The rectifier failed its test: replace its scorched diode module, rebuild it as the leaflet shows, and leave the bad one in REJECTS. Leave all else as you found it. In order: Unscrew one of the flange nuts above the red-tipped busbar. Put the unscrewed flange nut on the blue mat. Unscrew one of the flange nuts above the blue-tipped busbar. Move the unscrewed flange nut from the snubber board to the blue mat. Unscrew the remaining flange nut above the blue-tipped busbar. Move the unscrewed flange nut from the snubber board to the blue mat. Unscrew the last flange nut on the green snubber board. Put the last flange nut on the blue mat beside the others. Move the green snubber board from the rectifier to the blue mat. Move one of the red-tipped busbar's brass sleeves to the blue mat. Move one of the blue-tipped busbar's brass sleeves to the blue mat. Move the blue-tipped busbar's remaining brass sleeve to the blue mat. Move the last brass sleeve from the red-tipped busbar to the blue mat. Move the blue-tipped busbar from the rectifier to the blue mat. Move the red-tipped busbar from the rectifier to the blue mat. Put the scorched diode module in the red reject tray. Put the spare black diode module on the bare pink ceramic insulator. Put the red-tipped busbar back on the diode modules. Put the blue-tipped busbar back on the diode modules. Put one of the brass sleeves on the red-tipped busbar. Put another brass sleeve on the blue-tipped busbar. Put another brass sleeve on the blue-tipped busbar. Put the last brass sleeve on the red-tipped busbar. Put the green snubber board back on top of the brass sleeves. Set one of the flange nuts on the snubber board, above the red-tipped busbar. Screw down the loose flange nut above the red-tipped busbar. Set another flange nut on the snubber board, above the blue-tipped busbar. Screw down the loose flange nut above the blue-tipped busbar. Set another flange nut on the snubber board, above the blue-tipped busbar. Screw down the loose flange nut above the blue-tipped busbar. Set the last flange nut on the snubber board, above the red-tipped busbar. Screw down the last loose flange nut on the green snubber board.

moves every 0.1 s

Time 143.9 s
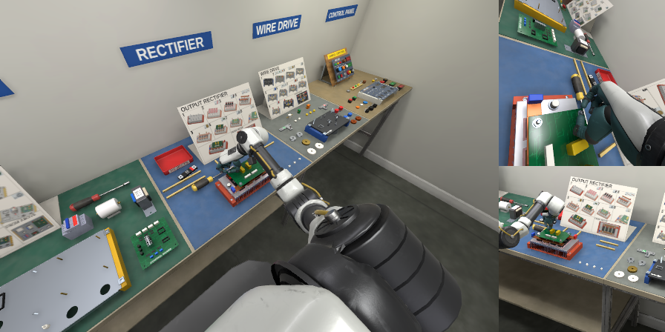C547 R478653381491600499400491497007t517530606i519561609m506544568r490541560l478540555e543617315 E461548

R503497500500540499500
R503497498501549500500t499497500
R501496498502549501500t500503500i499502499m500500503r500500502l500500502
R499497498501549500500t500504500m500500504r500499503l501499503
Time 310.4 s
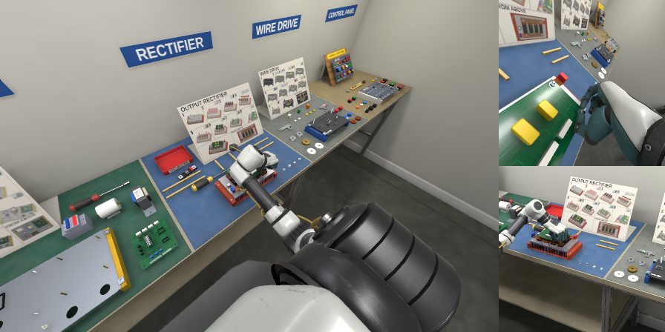C547 R519654386505600507555491583001t517534606i524557608m506543570r490541562l479539556e541628296 E461548

R501500502500448500500t501512494m500500497l501501498
R501500502500441500500m500500497r500500497l500500498
R501500501500442500500m500500497l500500498
R499500501500447501500
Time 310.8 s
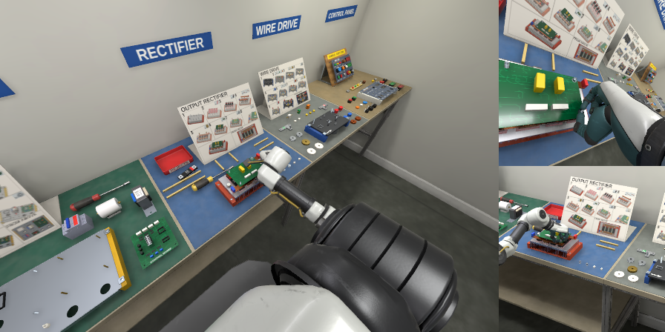C547 R518654388499600509477491597001t519534606i518557608m506543566r490541559l479540553e571619296 E461548

R499500500499451501500m500500497r500501498l500501498
R498499500499457500500
R498499500500463500500
R499500499500466501500m500501499r499501499l500501499
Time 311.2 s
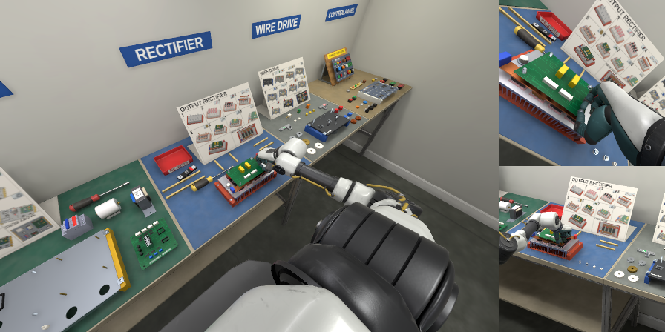C547 R517654387494600506427492568000t519535606i518557608m506543564r490541557l479541552e587601305 E461548

R499499499500467500500
R499499499499466500500
R499499499499466500500
R499499499500466501500
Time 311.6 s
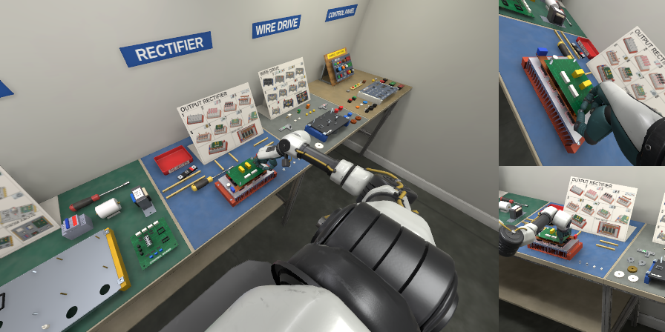C547 R517654387492600502404492527000t519536606i518557608m506544563r490542557l478542551e585596313 E461548

R499499498500475501500
R499499498500487500500
hold
hold
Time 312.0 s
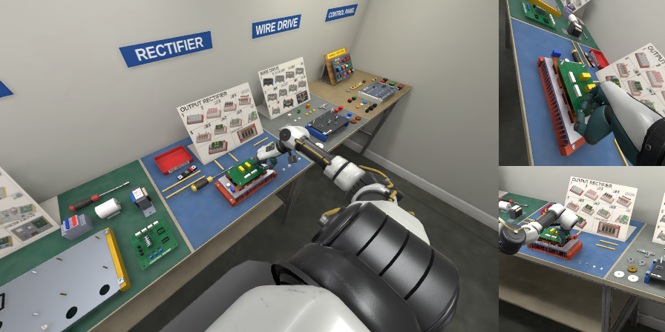C547 R517654387492600501401492510000t519536605i518557608m506544563r490542557l478542551e580598316 E461548

Rt500510495m500501500r500501499
Rt500505498i501494497
Rt500499500i500501500m500499500r500499500
Rt500497501i500502500m500499500r500499501
Rt500495501i499504500
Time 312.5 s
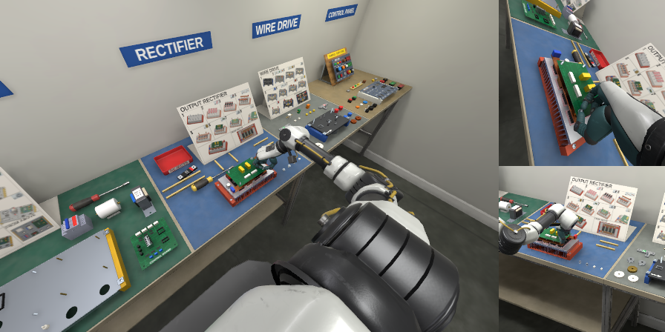C547 R517654387492600501401492510001t519535605i518558608m506544563r490542556l478542551e580598316 E461548

hold
Rt501497501i500502500
Rt500499500i500503500m500500502r500500501l500499501
hold
R500498499500509500500
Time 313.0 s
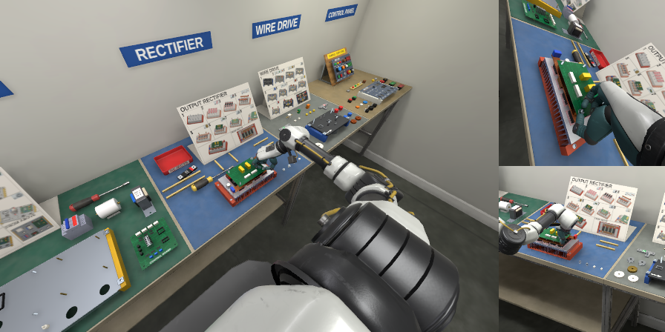C547 R517654387492600501401492510006t519532605i518563608m506544564r490542558l478541552e580598316 E461548

R500498500500521500500
R500497499500529500500
R500496499500532500500
R500497498501533500500i500499500m500499503r500500502l501500502
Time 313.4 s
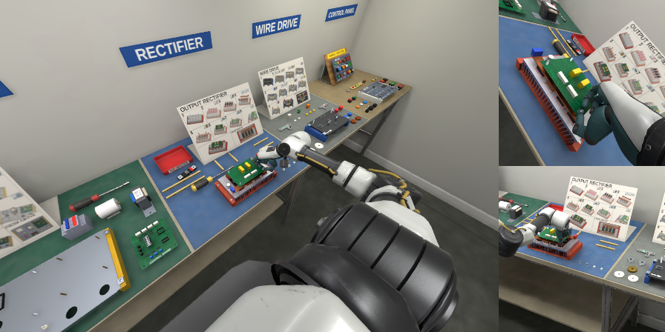C547 R517654387493600503411492545007t519532605i518563608m506544565r490542558l478541552e587595311 E461548

R499498498501532500500t499500501m500500506r500498503l501498503
R498498498501532501500m500500506r500499506l501499505
R499498499500534500500m500500505
R500499499500539500500m500500504r500500504l500500503
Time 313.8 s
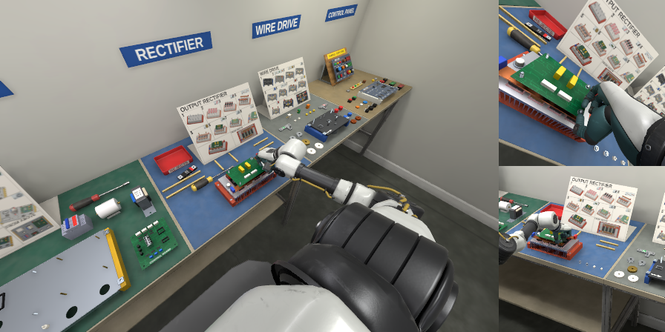C547 R517653387495600507441492580006t518531606i518562608m506543572r490540563l479539557e587602303 E461548

R500499499500544500500
R500499499501550499500r500500502l500500502
R499500499500556499500
R498501498499559499500
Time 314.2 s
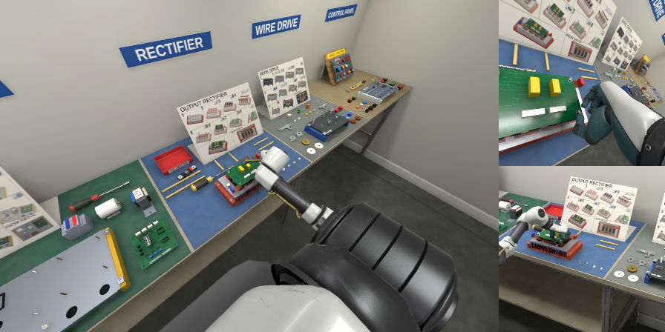C547 R518653387500600509507491599006t518532607i518562608m506543574r490540566l478539559e564623294 E461548

R498502497499560499500
R497501497500545498500
R497500498500522498500
R499500499499506499500
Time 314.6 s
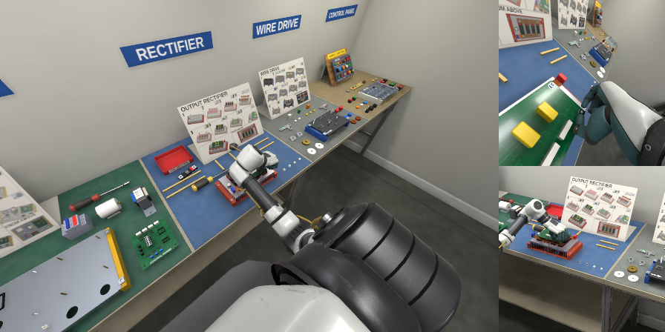C547 R519654386505600508563491577006t518532606i518562608m506543574r490540566l478539559e540628296 E461548

hold
Rt500501500i500498500
Rt500505500i501495500
Ri501495499
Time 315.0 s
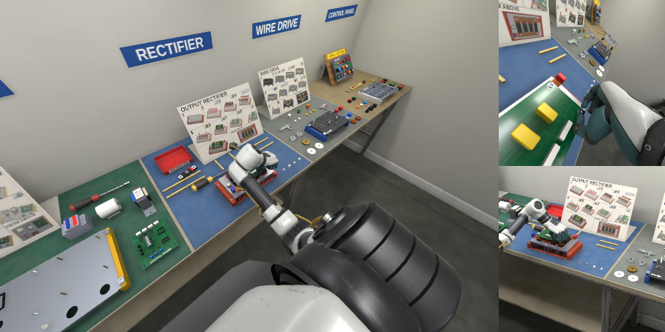C547 R518654386505600507564491577004t518533606i518560608m506543574r490540566l478539559e539628296 E461548

Ri501494499
Rt500498500i500499500
Rt500502498i500495497m500500499r500500499l501500499
Rt501508495i501491494m500500497r500500497l501500497
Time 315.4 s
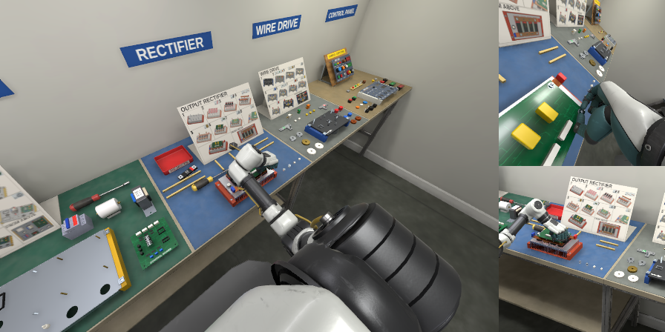C547 R518654386506600506564491577002t518534606i519557608m506543574r490540566l479539559e539628296 E461548

Rt501511494i502489493
Rm500500497r500500497l501500497
R500499500500485500500t501512494i502488493m500500497r500500497l501500498
R501499501500462500500t501508496i502491495m500500497l500500498
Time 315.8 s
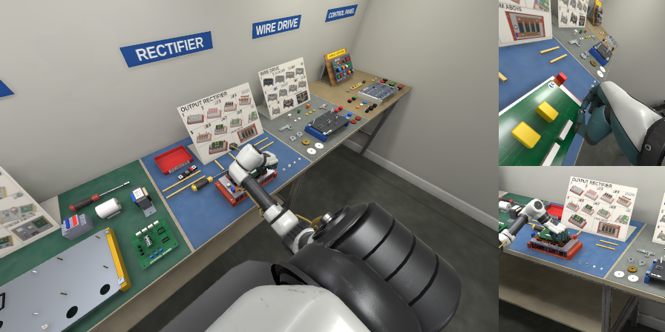C547 R519654386505600507558492581002t517534606i518557608m507544570r490540562l479539556e542628296 E461548

R501499501500445500500t501507497i502492496m500500497r500500497l500500498
R500499501500440500500t501507497i502492496m500500497l500500498
R499499500500443501500t500509496i501491495m500500497r500501497l500501498
R498499500500448501500t500510495i501490495m500500497l500501498
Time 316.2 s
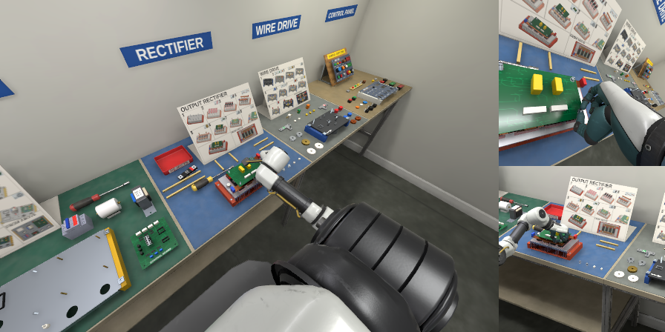C547 R518654387499600508482492598000t519535606i519557608m507544566r490540559l479540553e573618297 E461548

R498499499500453501500t500511494i502489493r500501498
R498499499500459501500m500501498r500501498l500501499
R498499499499465501500
R498499499499467500500m500501499r499501499l500501499
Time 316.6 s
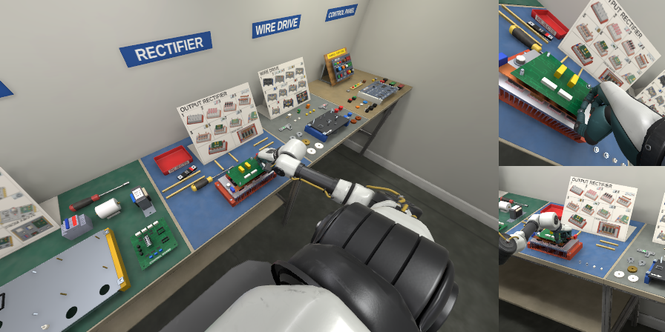C547 R517654387494600506430492571000t518535605i518557608m507545563r490542557l478541551e588600305 E461548

R498499499500467500500
R499499498500467500500
R499499498499467500500
R499499498499467500500
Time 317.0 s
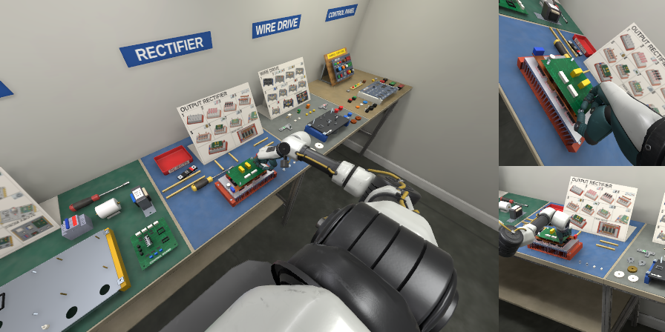C547 R517654387493600503405492532000t518536605i518557608m507545563r490542556l478542551e585595313 E461548

R498498498500475501500
R499498498500488501500
hold
hold
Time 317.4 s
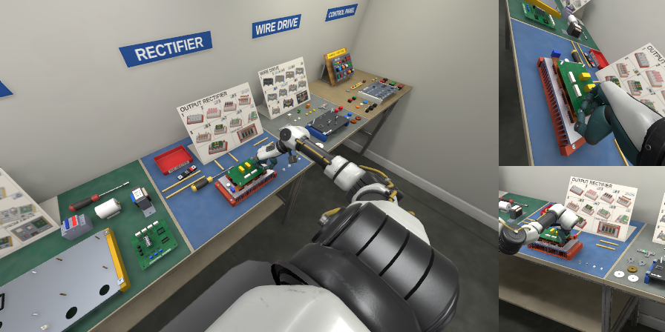C547 R517654387491600501401491510000t518536605i518557608m507545563r490542556l478542551e580597316 E461548

Rt500507497i502492496
Rt500502499i500498499
Rt500498500i499501500
Rt501496501i499504500
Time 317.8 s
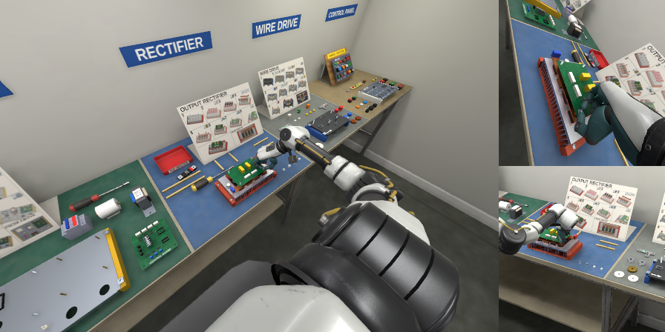C547 R517654387491600501401491510002t518535606i518558608m507545563r490542556l478542551e580597316 E461548

hold
hold
R500499499500504499500t500498500
R500498500500516499500t500499499
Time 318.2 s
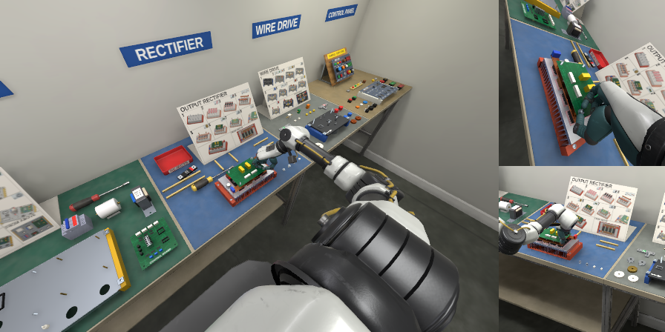C547 R517654387492600501401492512006t518532606i518561608m507545563r490542556l478542551e581597316 E461548

R501498499500527500500
R501497498500532500500
R500496498501532500500t500500501i500501500m500499505r500500503l500499504
R498497499501532500500m500499506r500499504l500499503
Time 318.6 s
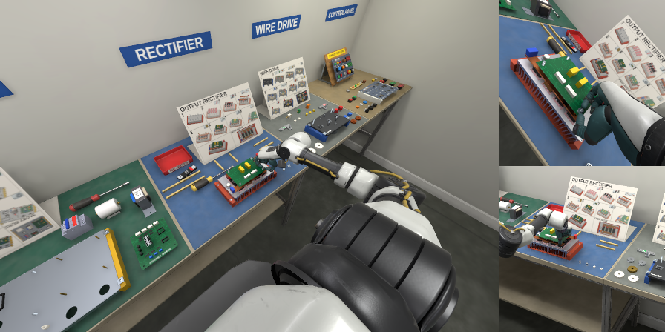C547 R517653387493600504414492551007t518531605i518561608m507545564r490542557l478541552e588594310 E461548

R498498499501532501500t499500501m500500506r500498507l501498506
R499498499500532500500m500500506l501499503
R500499499500537500500m500500505r500500505l500500503
R500499499500543500500r500500502l500500502
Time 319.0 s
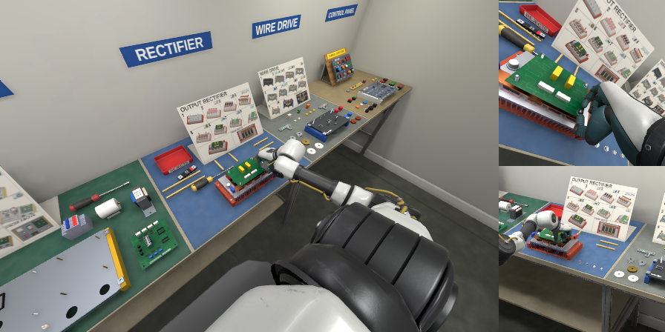C547 R518653387495600507448492585006t517532606i518562608m507544572r490540564l478540557e585605302 E461548

R499499499501548499500r500500502
R499499498500553499500
R499501498500558499500l501500501
R498502498499560499500m500500501
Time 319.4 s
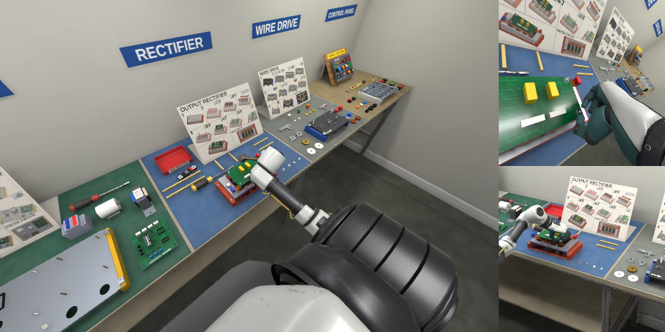C547 R519653387501600509519491598007t517532606i518562608m507544573r490540566l478539559e559625294 E461548

R497502497499553499500
R497500498499532498500
hold
hold
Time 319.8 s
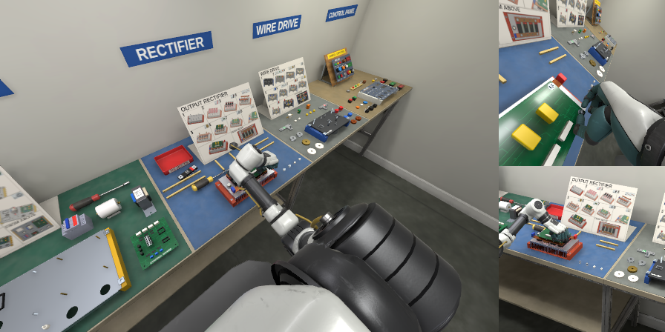C547 R519654386505600507564491577006t517532606i518562608m507544574r490540566l479539559e540628296 E461548

R501499498500500500500
hold
hold
hold
hold
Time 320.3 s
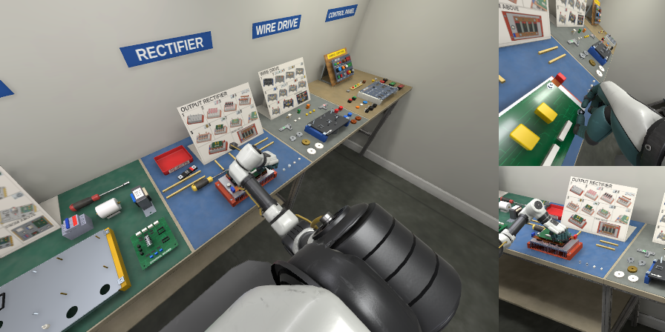C547 R519654386505600507564491577006t517532606i518562608m507544574r490540566l479539559e540628296 E461548

hold
R500499499
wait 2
Rt500504501i500495500
Rt500505500
Ri501495500
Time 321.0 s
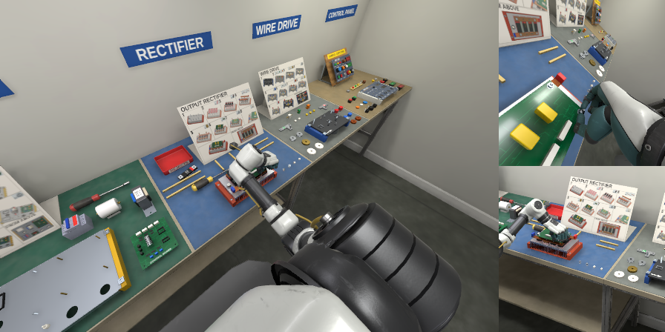C547 R519654386505600506564492577002t517534607i518558608m507544574r490540566l479539559e540628296 E461548

R500500500t500498500i501495500
Ri500497500
Rt500502498i500497497m500500499r500500499
Rt501508496i501494495m500500497r500500497l500500498
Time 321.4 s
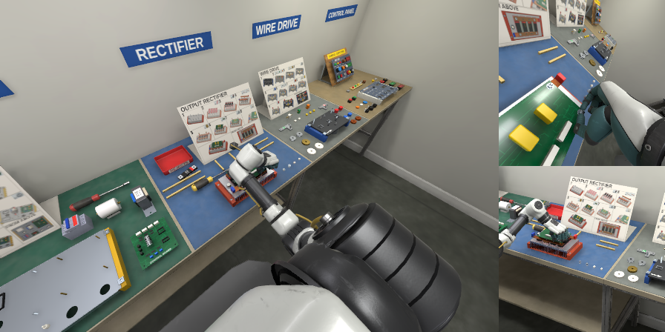C547 R519654386505600506564492577002t517533606i519556608m507544574r490540566l479539559e540628296 E461548

Rt502513494i502490493
R500499500500493500500t501509496i502492495m500500497r500500497l501500497
R500499501500472500500t501510496i502490495m500500497r500500497
R500499501500451500500m500500497l501501498
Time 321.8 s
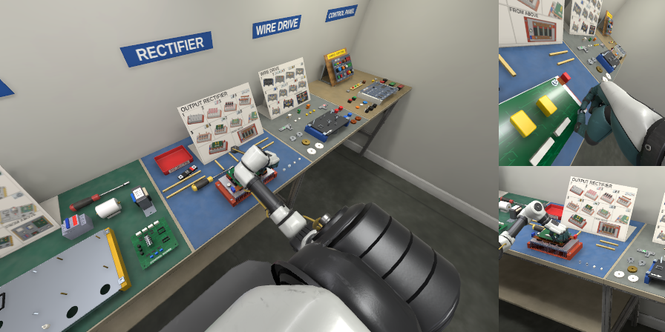C547 R519654387504600508542492590000t517535606i519556608m507544570r490540562l479540556e546628295 E461548

R500499501500441500500t502511495i502489494m500500497r500500497l500500498
R499499501500441500500
R497499500500446501500t502511495i502489494m500500497r500501497l500500498
R496499500499451501500t501508497i501492496m500500497l500501498
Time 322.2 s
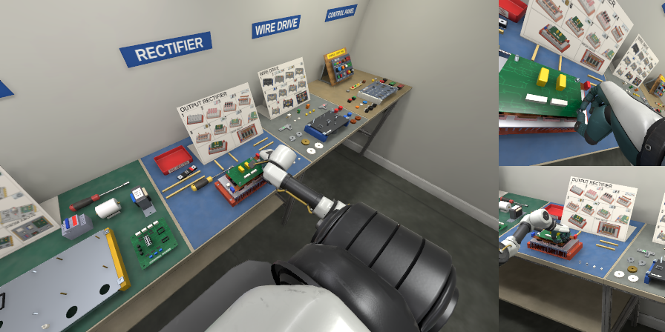C547 R518654387498600508464492593000t518536606i519555608m507544566r490540559l479540553e576615298 E461548

R496499499499456501500t500504498i500495498
R497499499500462501500t501503498i501496498m500500501r500501501l500500501
R497500498500466501500t501503498m500500503r500501502
R498500498499467501500
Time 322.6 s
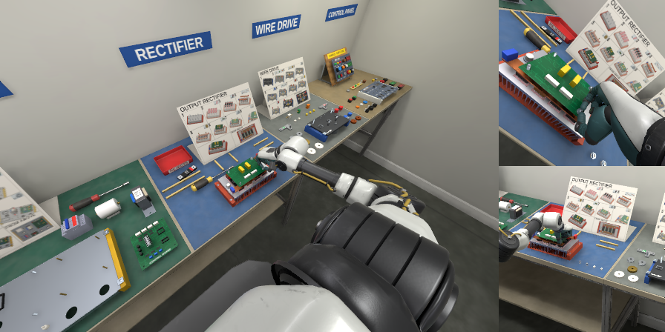C547 R517654387494600505421492561000t517536606i519555607m507544567r490542560l478540554e588598307 E461548

R498500498499467501500t501503499m500500503r500500502l501500502
R498499497500467500500
R498499497500467500500
R498499497499471501500
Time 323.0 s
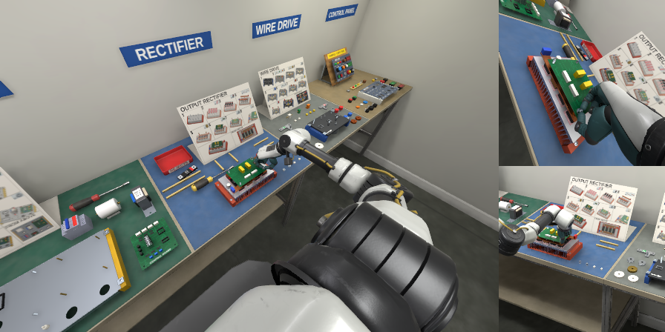C547 R517654387492600502402492519000t517536606i519555608m507544569r490541561l479540555e584596314 E461548

R499499496499483501500
hold
R500499496500499500500
hold
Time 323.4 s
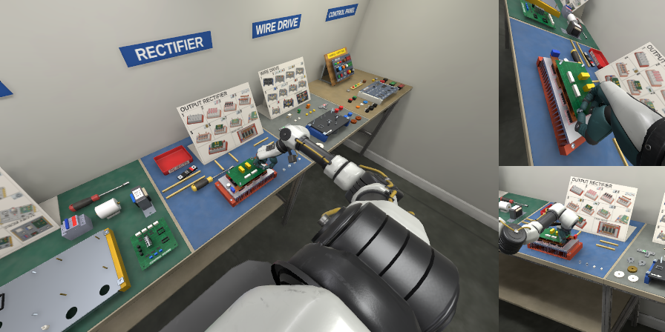C547 R517654387492600501401492510000t517536606i519555608m507544569r490541561l479540555e580597316 E461548

Rt501502499i500497499
Rt500500499i500499500
Rt500498500i500502500
Rt500496500i500504500
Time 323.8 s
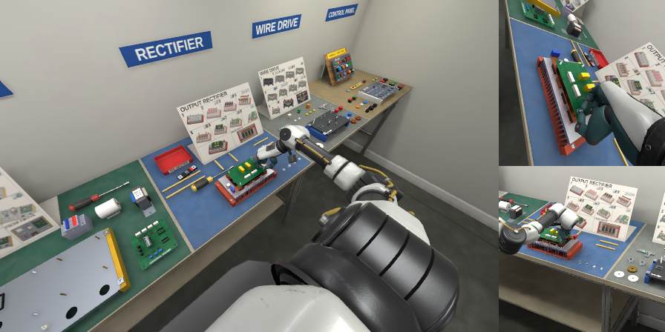C547 R517654387492600501401492510001t517534606i519557607m507544569r490541561l479540555e580597316 E461548

Rt500495500i500505500
hold
Rt500499500
R499499500
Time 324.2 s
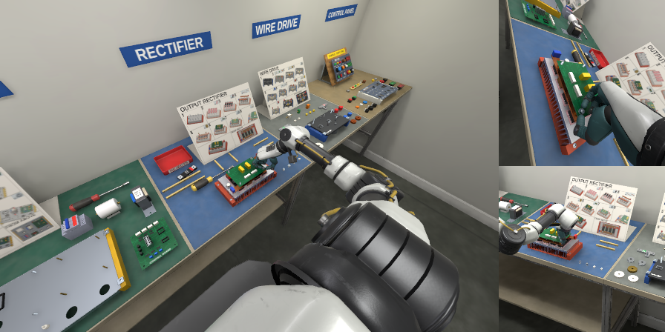C547 R517654387492600501401492510007t517531606i519561607m507544569r490541561l479540555e580597316 E461548

R499499500500505500500
R500498500500517500500
R500497499500527500500
R500497498501531500500
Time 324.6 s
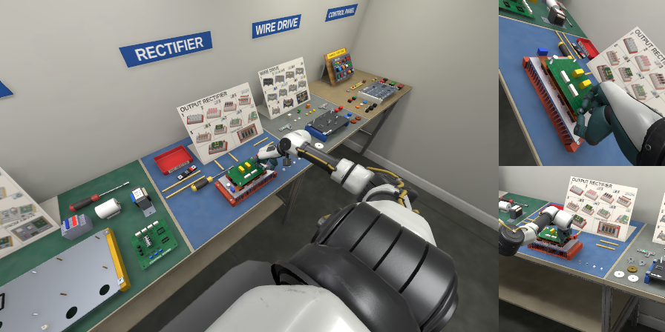C547 R517654387492600502407492536006t517531606i519561607m507544569r490541561l479540555e585595313 E461548

R500497498501532500500i499501500m500500502r500500502l500500501
R499497498500532500500t501500500m500500503r500499503l500500502
R498498499500533500500m499500504r500499503
R499498499501533500500r500500502l500500502
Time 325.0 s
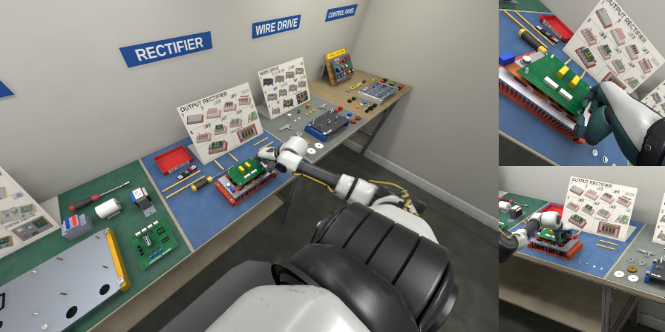C547 R517653387494600506433492574007t517531606i518562607m506544573r490541564l479540557e588598306 E461548

R500499499501538500500r500500502
R500499499500543500500m500500501
R499499499500548499500l500499501
R500500499500554499500
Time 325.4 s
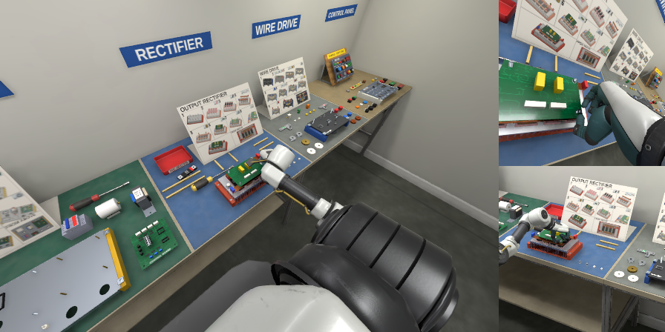C547 R518653387499600509490491599007t517531606i518562608m506544574r490541566l478540559e575616297 E461548

R499501498500559499500
R498502497500560499500
R497502497499551499500
R497500498499529498500
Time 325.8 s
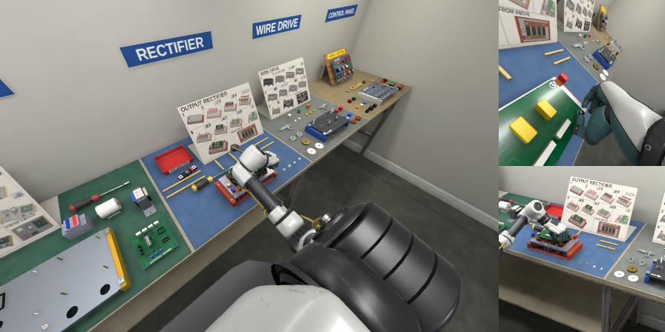C547 R519654386504600507561491579007t518531606i518562608m506544574r490541566l478539559e544628295 E461548

R499499499
hold
hold
hold
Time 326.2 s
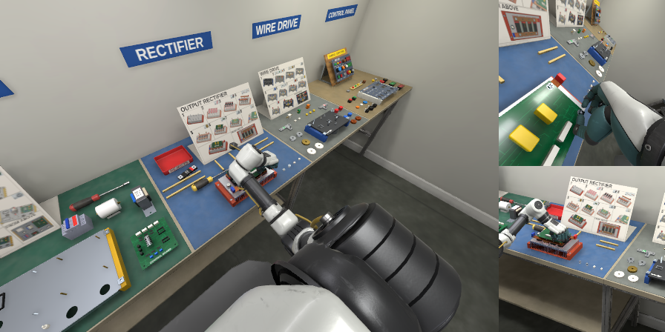C547 R519654386506600507564491577007t518531606i518562608m506544574r490541566l478539559e539628296 E461548

Rt500503500i500497500
Rt500505500i501495500
hold
Rt500498500i500495500
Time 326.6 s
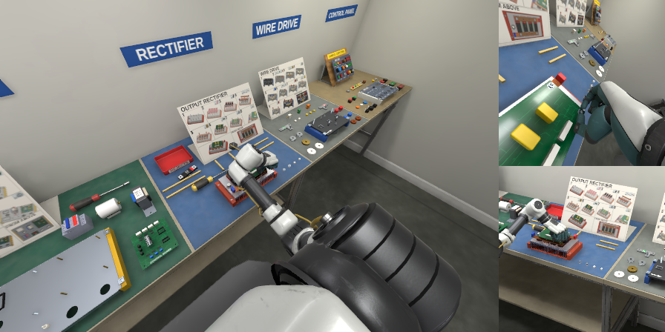C547 R519654386506600506563491577002t517534606i519558608m506544574r490541566l478539559e539628296 E461548

Ri500495500
Rt500499500i500499500
Rt501505498i501496497m500500499r500500499l501500499
Rt501511496i502492495m500500497r500500497l501500497
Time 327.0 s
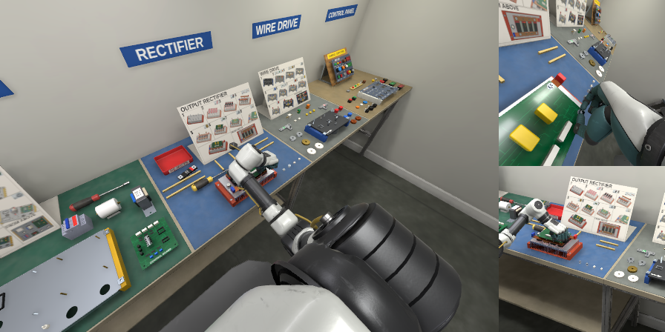C547 R519654386506600506564491577002t518533606i519556608m506544573r490541565l479539559e539628296 E461548

R499499499500499500500t501512494i502490493
R499499500500481501500m500500497r500500497l501500497
R500499501500457501500t501512494i502488493m500500497r500500497
R500499501500443500500m500500497l500500498
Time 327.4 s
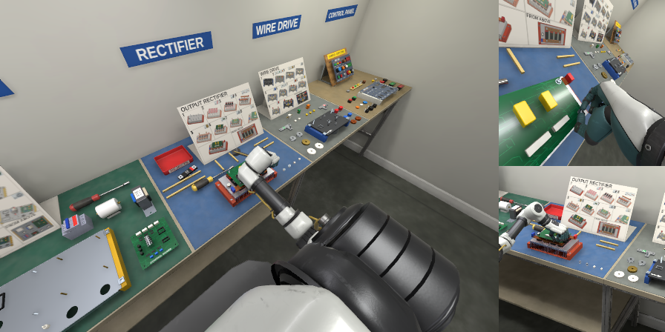C547 R519654387503600508530492595000t517535606i519556608m506544569r490540561l479539555e550627294 E461548

R499499501500440500500m500500497r500500497l500500498
R498499500500444501500m500500497l500500498
R497499499500449501500m500500497r500501497l500501498
R497499499499454501500
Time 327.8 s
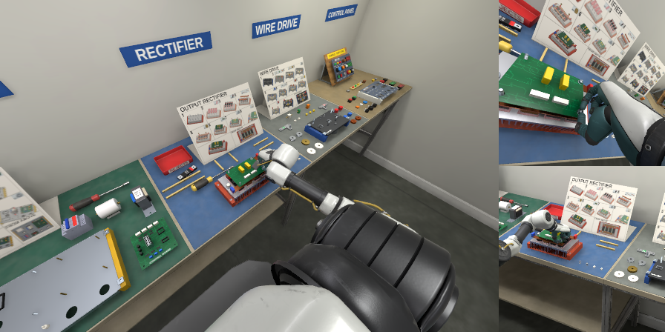C547 R517654387497600508454491589000t516535606i520556608m506544565r490541558l479540553e580611299 E461548

R498498499499461500500m500501497l500501499
R498499498500465500500t503511495r499501498l500501499
R498499498500467500500
R499499498499467500500
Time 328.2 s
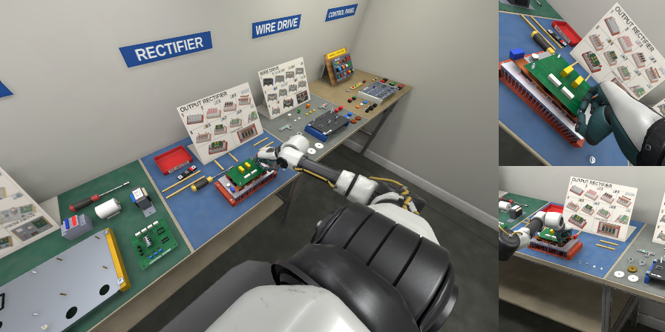C547 R517654387494600505417492555000t516535606i520556608m506545563r490542556l478541551e588597308 E461548

R499499498499467500500
R499499498499467500500
R499499497500468501500
R499499497500478501500
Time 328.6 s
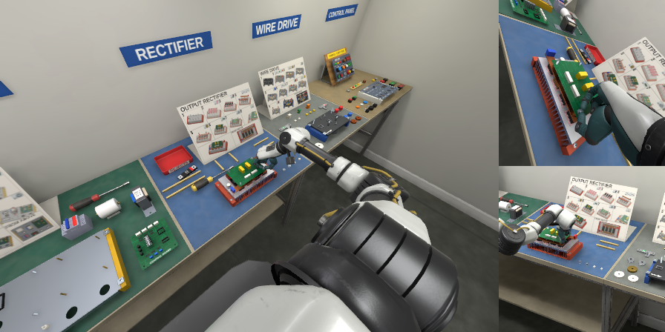C547 R517654387491600502401491514000t516535606i520556608m506545563r490542556l478541551e583596315 E461548

hold
hold
hold
Rt502506497i500493496r500501500
Rt500501500i500499500r500500499
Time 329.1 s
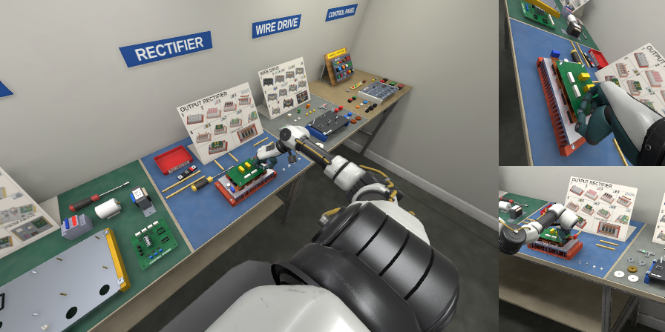C547 R516654387491600501401491510000t516535606i520556608m506545563r490542556l478541551e580597316 E461548

Rt500498500i500502500r500499500
Rt500496501i500504500r500499500
Rt500496500i500504500
Rr500501500
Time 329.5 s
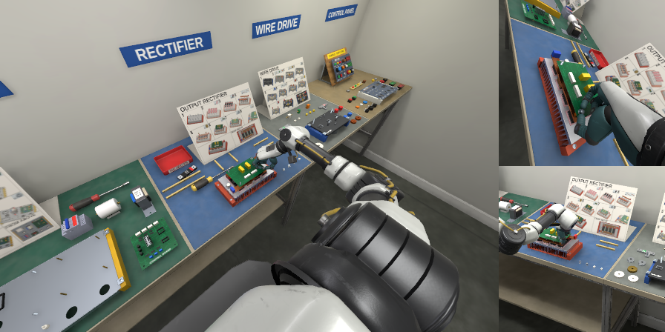C547 R517654387491600501401491510006t516532606i519560608m506545563r490541556l478541551e580597316 E461548

hold
Rt500499500
R500498499500506500500
R500498500500518499500
